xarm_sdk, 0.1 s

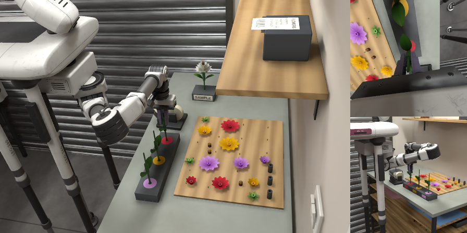R 501 68 147, 0 -10 -100, -100 -1 0, 14. Base. Camera 910 -976 997, -26 76 -60, 96 25 -10
arm.set_servo_cartesian([500.6, 68.2, 147.2, 179.8, -5.6, -89.3])
arm.set_gripper_position(106)
base.move(0.0, 0.0, 0.0)

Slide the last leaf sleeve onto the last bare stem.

arm.set_servo_cartesian([500.1, 67.3, 142.2, 179.8, -5.5, -89.3])
arm.set_gripper_position(222)
base.move(-0.2, -0.1, 0.0)
